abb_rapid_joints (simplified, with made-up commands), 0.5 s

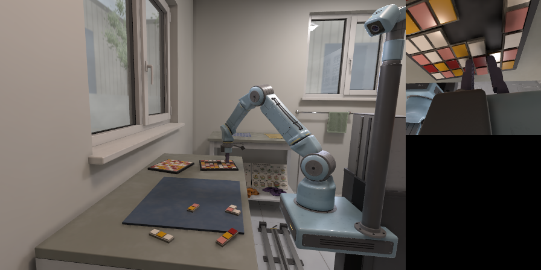R joints 33 38 -14 97 -2 54 -78, 450 -365 30, 0 0 -100, 18 -98 0, 23. Torso joints 465. Base. Camera 413 978 386, 14 -98 -15, -99 -14 1
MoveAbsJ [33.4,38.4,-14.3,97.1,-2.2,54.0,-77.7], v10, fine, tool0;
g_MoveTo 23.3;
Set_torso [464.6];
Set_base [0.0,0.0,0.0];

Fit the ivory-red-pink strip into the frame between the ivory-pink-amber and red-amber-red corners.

MoveAbsJ [33.5,38.4,-14.2,97.8,-1.9,53.3,-77.6], v10, fine, tool0;
g_MoveTo 17.5;
Set_base [0.0,-0.1,0.0];
